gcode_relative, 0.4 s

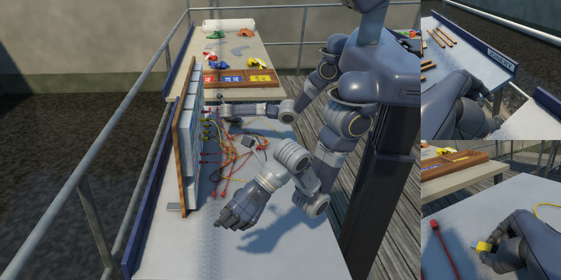R 555 -506 13, 47 -48 -74, -68 -73 3, 3, tips 18 33 124, 16 60 125, 6 43 72, -10 40 64, -21 40 58. L 378 461 242, 61 -8 -79, -17 -98 -3, 15, tips 15 -26 124, 15 -68 126, 6 -44 74, -10 -40 66, -21 -39 59. Base. Camera 252 985 809, 23 -82 -53, -97 -25 -3

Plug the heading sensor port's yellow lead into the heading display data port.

T1 G91 G1 X0.3 Y2.1 Z25.4 A0.0 B-0.2 C0.5 S0.0
T1 M100 (thumb) 0.5 -0.8 0.1
T1 M100 (index) -0.1 -0.8 -1.3
T1 M100 (middle) 0.0 0.2 -2.6
T1 M100 (ring) 0.0 0.1 -1.7
T1 M100 (little) -0.2 0.2 -3.1
T2 G91 G1 X0.1 Y-0.3 Z0.1 A0.0 B0.0 C0.0 S14.1
